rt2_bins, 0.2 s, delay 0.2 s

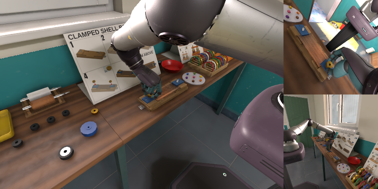R 468 117 56, 1 0 -100, -90 -43 0, 18, tips 13 31 124, 24 64 125, 7 63 124, -10 43 56, -22 42 51. Base. Camera 125 452 446, 59 -50 -64, -63 -77 2

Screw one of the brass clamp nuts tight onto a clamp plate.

0 128 128 128 128 128 40 247 129 127 128 128 129 129 128 129 129 128 128 128 128 128 128 128 128 128
